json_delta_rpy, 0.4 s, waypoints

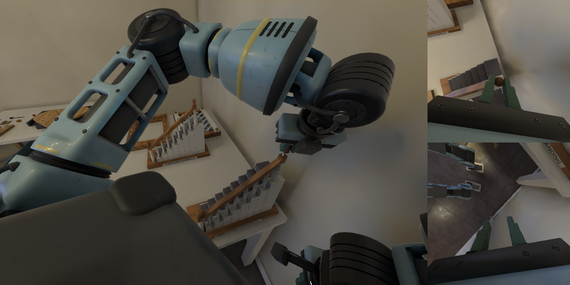R 325 -55 151, 0 -1 -100, 89 45 -1, 34. L 510 118 364, 42 27 -87, 54 -84 -1, 17. Base. Head 44 38. Camera 161 60 608, 57 55 -62, 69 -72 0

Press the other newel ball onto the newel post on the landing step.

{"right": {"position": {"x": -0.1, "y": 0.2, "z": -0.3}}, "left": {"position": {"x": -0.1, "y": 2.8, "z": -1.0}, "grip": 0.00}}
